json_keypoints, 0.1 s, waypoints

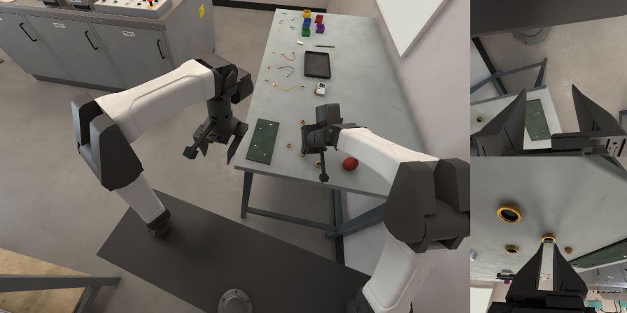R 506 -76 877, 50 25 -83, -42 91 2, 17. L 278 186 1020, -4 -2 -100, 3 100 -2, 75. Camera 19 25 1493, 50 20 -84, 36 -93 0
{"right": {"points": [445.8, -106.0, 976.4, 513.3, -93.1, 876.3, 497.9, -59.7, 877.0]}, "left": {"points": [282.7, 188.7, 1140.3, 279.7, 233.9, 1019.4, 277.1, 138.9, 1021.4]}}

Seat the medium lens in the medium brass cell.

{"right": {"points": [451.2, -103.2, 972.6, 518.1, -89.2, 872.5, 503.7, -58.0, 873.1]}, "left": {"points": [282.7, 188.6, 1140.4, 279.7, 233.8, 1019.5, 277.1, 138.9, 1021.4]}}
